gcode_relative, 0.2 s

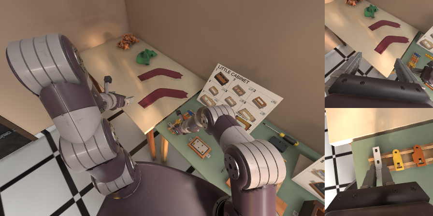R 458 84 31, 26 42 -87, 86 -52 0, 19. L 397 366 311, 75 7 -66, 5 -100 -5, 94. Base. Camera 12 25 860, 56 19 -81, 32 -95 0

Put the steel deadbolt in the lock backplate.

T1 G91 G1 X0.1 Y0.6 Z8.8 A0.0 B0.0 C0.0 S9.8
